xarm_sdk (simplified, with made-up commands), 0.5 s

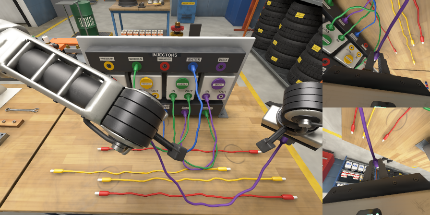R 342 -354 200, 19 -47 -86, 76 63 -17, 13. L 345 52 240, 52 10 -85, -61 74 -29, 13. Base. Head 0 46. Camera 121 0 557, 70 0 -72, 0 -100 0
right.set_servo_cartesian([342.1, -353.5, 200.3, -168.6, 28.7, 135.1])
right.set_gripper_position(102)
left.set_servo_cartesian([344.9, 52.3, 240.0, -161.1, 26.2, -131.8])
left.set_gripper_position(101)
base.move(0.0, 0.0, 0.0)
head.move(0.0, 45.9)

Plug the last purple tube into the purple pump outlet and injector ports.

right.set_servo_cartesian([384.5, -312.2, 208.3, -169.1, 30.1, 155.8])
right.set_gripper_position(1)
left.set_servo_cartesian([378.8, -23.3, 306.9, -152.0, 25.3, -145.8])
left.set_gripper_position(1)
base.move(0.2, 0.0, 0.0)
